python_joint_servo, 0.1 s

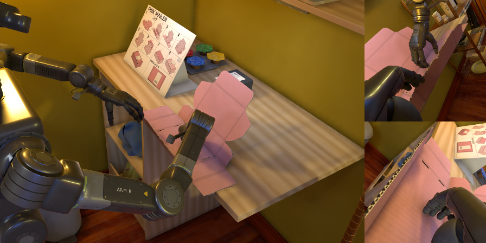R joints 56 11 -49 66 65 -66 -52, 572 5 918, 23 -1 -97, 12 99 2, 61, tips 12 11 124, 19 85 125, 4 89 125, -12 90 122, -28 92 108. L joints 44 73 -60 122 73 -29 -2, 415 205 973, 22 -22 -95, -65 69 -31, 96, tips 18 10 124, 21 -106 124, 4 -107 125, -13 -108 121, -29 -104 102. Torso joints 357. Base. Camera -66 -849 1797, 47 67 -58, 83 -55 4
right.servo_j([0.969, 0.197, -0.855, 1.156, 1.133, -1.149, -0.910])
right.gripper.move(0.061)
right.move_thumb(0.012, 0.011, 0.124)
right.move_index(0.019, 0.085, 0.125)
right.move_middle(0.004, 0.089, 0.125)
right.move_ring(-0.012, 0.090, 0.122)
right.move_little(-0.028, 0.092, 0.108)
left.servo_j([0.767, 1.278, -1.046, 2.122, 1.272, -0.504, -0.029])
left.gripper.move(0.096)
left.move_thumb(0.018, 0.010, 0.124)
left.move_index(0.021, -0.106, 0.124)
left.move_middle(0.004, -0.107, 0.125)
left.move_ring(-0.013, -0.108, 0.121)
left.move_little(-0.029, -0.104, 0.102)
torso.move(0.357)
base.move(0.000, 0.000, 0.000)

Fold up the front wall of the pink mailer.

right.servo_j([0.951, 0.193, -0.857, 1.121, 1.144, -1.135, -0.946])
right.gripper.move(0.068)
right.move_thumb(0.015, 0.006, 0.125)
right.move_index(0.021, 0.089, 0.126)
left.servo_j([0.830, 1.188, -1.030, 2.103, 1.191, -0.670, 0.114])
left.gripper.move(0.087)
left.move_thumb(0.015, 0.003, 0.124)
left.move_index(0.021, -0.097, 0.125)
left.move_middle(0.004, -0.097, 0.125)
left.move_ring(-0.013, -0.098, 0.121)
left.move_little(-0.028, -0.097, 0.106)
